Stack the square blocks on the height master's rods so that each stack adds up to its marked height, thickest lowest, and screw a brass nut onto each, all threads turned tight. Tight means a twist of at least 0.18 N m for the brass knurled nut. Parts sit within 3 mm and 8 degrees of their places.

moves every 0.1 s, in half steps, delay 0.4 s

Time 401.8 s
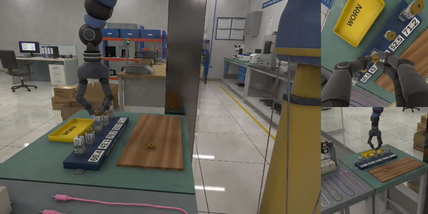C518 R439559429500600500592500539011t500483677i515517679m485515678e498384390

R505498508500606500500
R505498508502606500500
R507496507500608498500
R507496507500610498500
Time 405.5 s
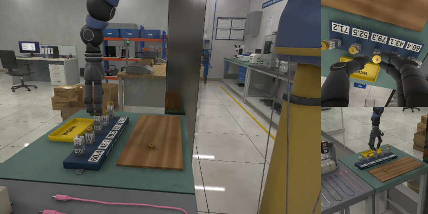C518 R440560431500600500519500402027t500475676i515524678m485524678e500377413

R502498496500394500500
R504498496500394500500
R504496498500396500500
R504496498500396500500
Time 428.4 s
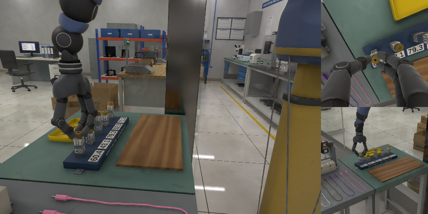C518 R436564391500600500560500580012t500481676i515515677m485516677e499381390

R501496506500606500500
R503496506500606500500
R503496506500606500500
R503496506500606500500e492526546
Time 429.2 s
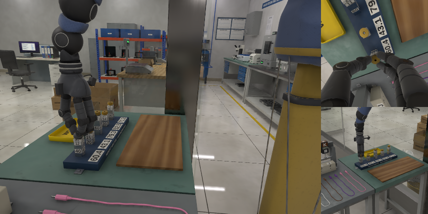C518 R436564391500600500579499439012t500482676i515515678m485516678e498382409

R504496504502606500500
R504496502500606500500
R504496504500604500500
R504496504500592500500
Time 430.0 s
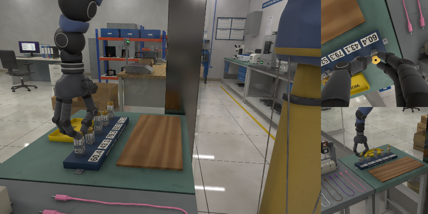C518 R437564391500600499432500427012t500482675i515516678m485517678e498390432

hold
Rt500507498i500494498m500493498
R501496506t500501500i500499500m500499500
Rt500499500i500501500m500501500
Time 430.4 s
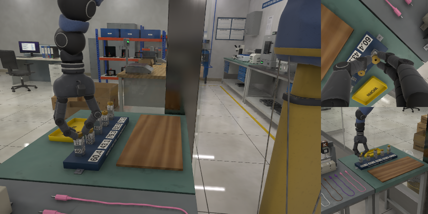C518 R437564391500600499414500449012t500482675i515516678m485517678e498391434

Rt500498500i500502500m500502500
Rt500496500i500503500m500503500
Rt500496500i500503500m500504500
Ri500502499
Rt500499499i500502499
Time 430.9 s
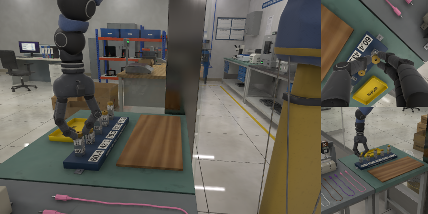C518 R438564391500600500414500449014t500481676i515517678m485518678e498391434

Ri500501499
hold
R502496500500490500500
R502494502500464500500i500499500
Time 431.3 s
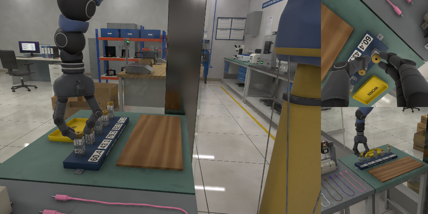C518 R437564392500600500414500449022t500477676i515522678m485522678e498391434

R502494504500436500500i500498500
R502494504500412500500
R500496500500400500500
R500496500500396500500i500496499
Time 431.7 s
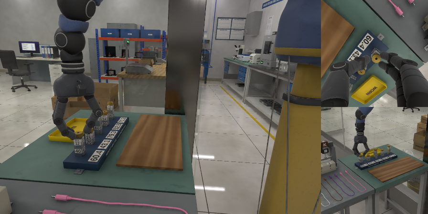C518 R437564392500600500417500444023t500477675i515523678m485522678e498391434

R498496502500394502500
R498498500500394502500
R500498498500394500500i500497499
R500496498500394500500
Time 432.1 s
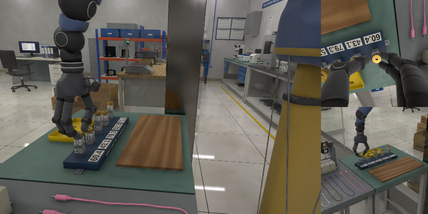C518 R437564392500600500470500405023t500477675i515523678m485523678e498387426

R498496498500396500500i500499500
R500496498500394502500t500500501i500502501m500501500e496510457
R502496500500394502500i500503501
R502496498500394500500
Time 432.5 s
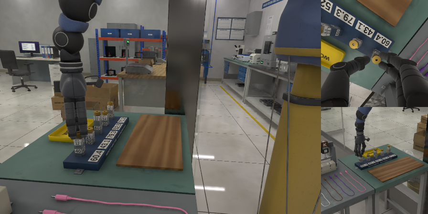C518 R436564392500600500547500412022t500477675i515521677m485523678e498383416

R502498498500394500500t500499501
R502498496500394500500t500498501i500501500
R502498498500394502500
R502496498500396502500
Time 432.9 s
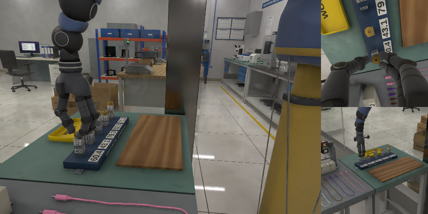C518 R436564392500600500596500471024t500477676i515523678m485523678e498381407

R504496500500396500500t500499500
R506496499500394500500
R506496499500394500500
R504496500500394500500
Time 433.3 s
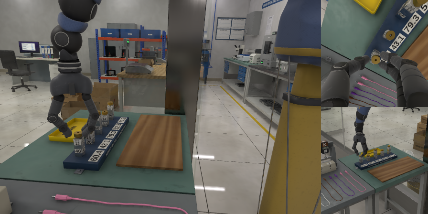C518 R436564391500600500588500548026t500475677i515524678m485524678e499381396

R504496502500394500500
R504496502500394500500
R504496502498394500500
R506496502498394500500
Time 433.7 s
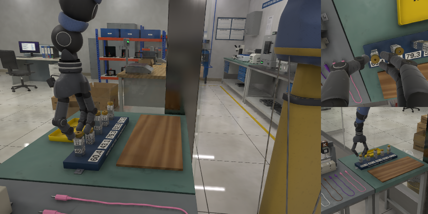C518 R437564390500600500527500596027t500475677i515524678m485524678e500381387

R506498504500396500500
R504498502500400500500
R504496504500412500500
R504496504500432500500t500505500i500494500m500495500e497520490
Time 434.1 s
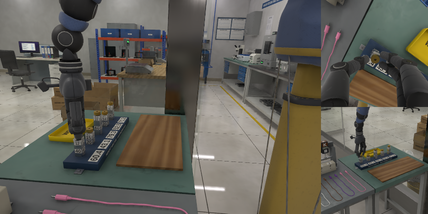C518 R437563391500600500450500587027t500475677i515524678m485524678e501383378

R502498504500464500500
R502498502498488500500t500505500i500494500m500495500
Rt500505500i500494500m500495500
Rt500505500i500494500m500495500
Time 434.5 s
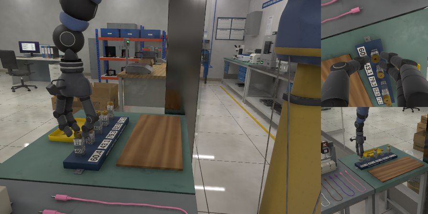C518 R438563391500600501405500530025t500475677i515523678m485523678e502385369

Rt500501500i500499500m500494500
Rt500504498i500496498m500497499
Rt500509496i500492496m500494497
Rt500511495i500490496m500493496
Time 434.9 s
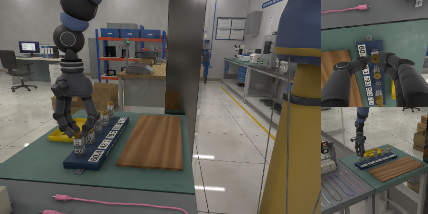C518 R437564391500600500403500524015t500480677i515518679m485518678e502386369

Rt500510496i500491497
R502496502500506500500
R502496502500530500500
R502496502500558500500
R500496500500584500500
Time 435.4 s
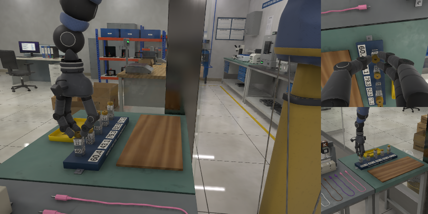C518 R437564391500600500403500525012t500482676i515517678m485516678e502386369

R500496500500600500500t500512495i500490496m500492497
R498496502500604502500t500513495i500489496m500491497
R498496502500604502500t500514495m500490497
R498496502500606500500i500489496
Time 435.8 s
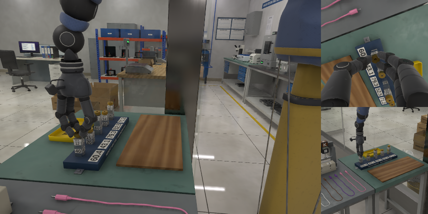C518 R437564391501600500415500553012t500482676i515517678m485516678e502385372

R498496502500606500500
R498496502500606500500
R498496504500606500500
R498496504500606500500
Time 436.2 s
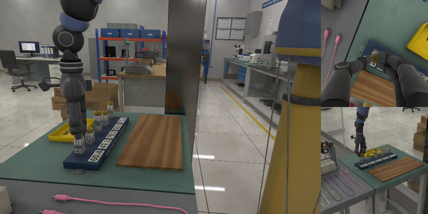C518 R437564390500600500486500599011t500482676i515516678m485515678e500382382

R498496504500606500500
R498496506500606500500
R499498506500606500500
R499498506502606500500
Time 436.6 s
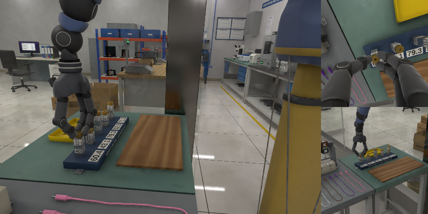C518 R436564390501600500553500585011t500482677i515516678m485516678e499381389

R499496508502606500500
R501498508500606500500
R501498508500606500500
R503496508500606500500
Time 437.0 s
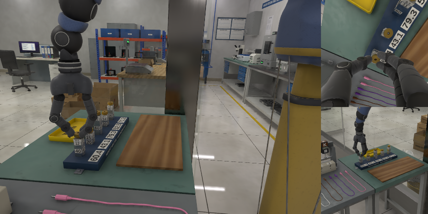C518 R436564391501600500599500512011t500483676i515516678m485516678e498381400

R503498508500606500500
R503498508502606500500
R505496506502606500500
R505496506500606500500
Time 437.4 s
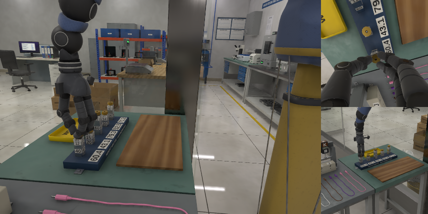C518 R436564391500600499584499446011t500483676i515517678m485516678e498382407

R505498506500606500500
R505498506500606500500
R506496504500606498500
R504496504500604498500t500511495i500487495m500488495
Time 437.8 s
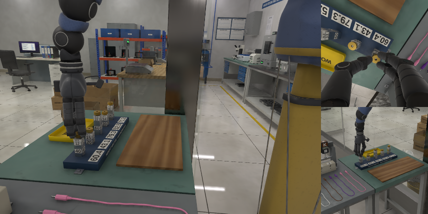C518 R437564392500600500520500402011t500483676i515517678m485516678e498383417

R504498504500592500500
R503498506502574500500
R503496506502542500500
R501496506502516500500
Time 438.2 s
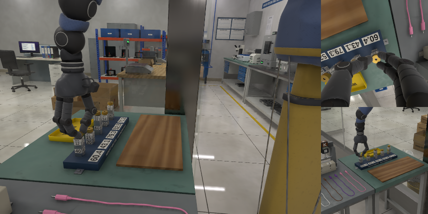C518 R437564392500600499445500417011t500484676i515518679m485517678e498387427

hold
hold
Rt500510496i500489496m500491497
Rt500504499i500496499m500497499
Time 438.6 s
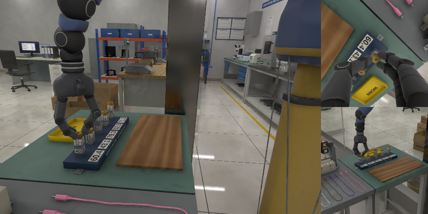C518 R437564391500600500414500449011t500483676i515517678m485516678e498390434

Rt500499500i500501500m500501500
Rt500498500i500502500m500502500
Rt500497500i500503500m500503500
R501498506t500496500i500503500m500504500
Rt500494500i500504499m500505500
Rm500504500
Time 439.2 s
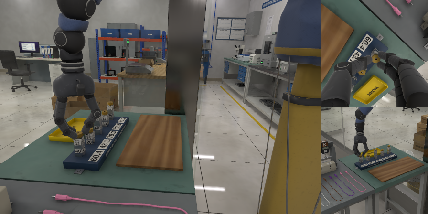C518 R438564391500600500414500450014t500482677i515519679m485518678e498391434

hold
Ri500500499
R502496500500496500500t500499500m500501500
R502496500500474500500i500499499
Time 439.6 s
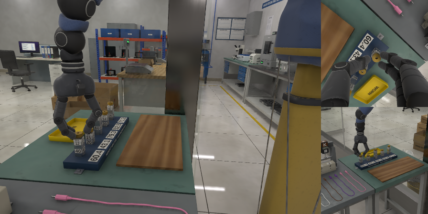C518 R437564392500600500414500450024t500477677i515525679m485522678e498391434

R502496500500446500500
R502498502500422500500i500499500
R500498502500404500500
R498496500500396502500
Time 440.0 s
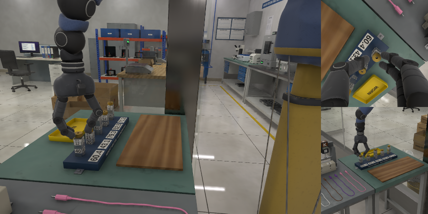C518 R437564392500600500416500446027t500475677i515526678m485524678e498390434

R498496500500394502500i500498500e494500453
R500498500500394500500
R500498498500394500500
R500498498500394500500
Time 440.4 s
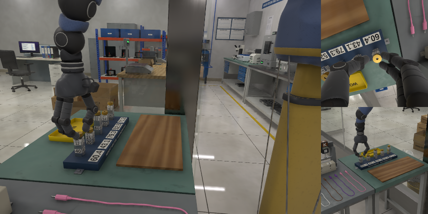C518 R437564392500600500462500407028t500474677i515526678m485524678e498387427

R500496498500394500500
R500496498500394500500
R500496498500396502500
R500496498500396502500
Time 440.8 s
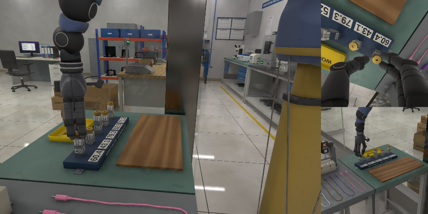C518 R436564392500600500540500408027t500474677i515524678m485524678e497384417

R502496496500394500500
R502498498500394500500
R502498498500394500500
R502496498500394500500
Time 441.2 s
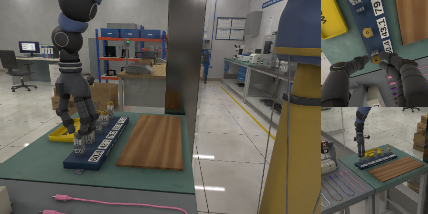C518 R436564392500600500593500464027t500474677i515524678m485524678e498382407

R504496498500396500500
R504496498500396500500
R504496500498394500500
R504496502498394500500
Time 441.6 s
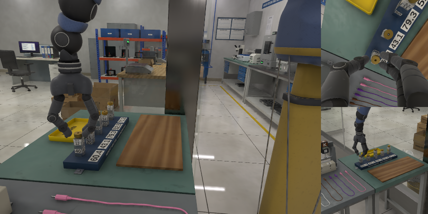C518 R436564391500600500591500541027t500474677i515524678m485524678e498381397

R506496501500394502500
R506496502500394502500
R506496502500394500500
R504498502500394500500
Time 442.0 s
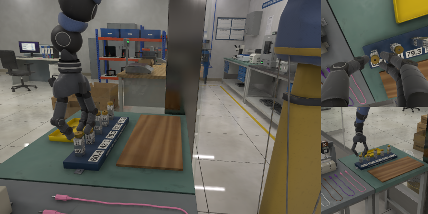C518 R436564391501600500535500594027t500474677i515524678m485524678e499381388

R504498502500394500500e498526474
R504498504500396500500
R504496504500408500500
R504496504500422500500t500502500i500499500m500498500
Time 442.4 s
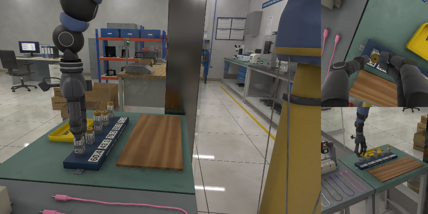C518 R437564391500600500457500590027t500474677i515524678m485524678e501382378

R504496502500450500500t500505500i500495500m500494500
R502498502498480500500
R502498502t500505500i500495500m500494500
Rt500505500i500495500m500494500
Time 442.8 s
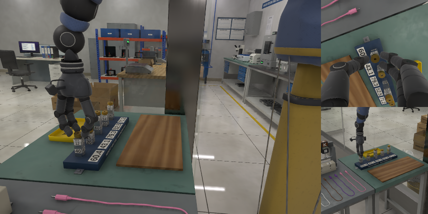C518 R437564391500600500406500533027t500475677i515524678m485524678e502385370

Rt500505500i500495500m500494500
Rt500499500i500501500m500498500
Rt500504498i500497498m500497498
Rt500510496i500493497m500493497
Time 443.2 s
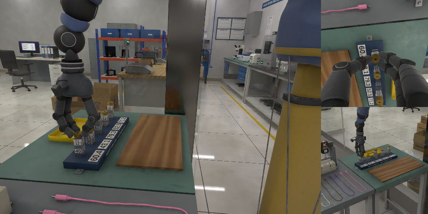C518 R438564391500600500403500524016t500480677i515519678m485518678e502386369

Rt500512495i500491497m500491496
R502496502t500509496i500493497m500493497
R502496502500520500500i500493498
R500496502500548500500t500509497
R500496502500574500500
R500496500500594500500t500510497i500493498m500493498
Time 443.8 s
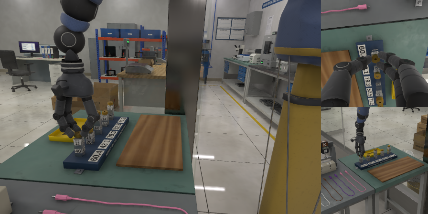C518 R438564391500600500403500525012t500482676i515518678m485516678e502386369

R500496500500604500500t500512495i500492497m500492497
R498496502500606500500t500513495i500491497m500491497
R498496502500606500500
R498496502500606500500
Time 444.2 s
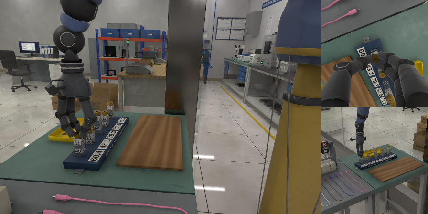C518 R437564391500600500416500554012t500481676i515517678m485515678e501385372

R496496502500606500500
R496496504500606500500
R498496506502606500500
R498496506502606500500
